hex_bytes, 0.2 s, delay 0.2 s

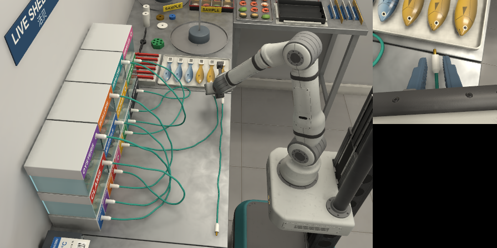R 132 1147 1275, -12 77 63, 98 0 19, 24. Base. Camera 1181, 1 73 68, 100 -1 0

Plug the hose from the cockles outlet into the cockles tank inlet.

7EC80181A7F47FE80AC70800800800
